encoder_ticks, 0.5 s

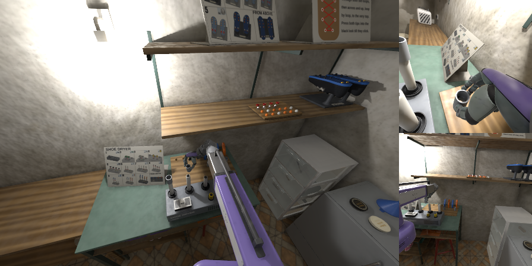R joints -12 85 124 40 -73 -46, 630 267 194, -29 19 -94, 55 84 0, 29, tips 16 24 122, 23 73 122, 6 64 125, -8 29 64, -17 31 56. Torso joints 708. Base. Camera 43 174 922, 80 2 -60, 3 -100 0
1909,3018,124,2508,1220,1524,29,16,24,122,23,73,122,6,64,125,-8,29,64,-17,31,56,708,0,0,2048

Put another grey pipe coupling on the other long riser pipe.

1903,3120,63,2489,1130,1589,15,15,37,119,23,73,122,5,51,119,-9,29,63,-17,31,57,708,0,0,2048
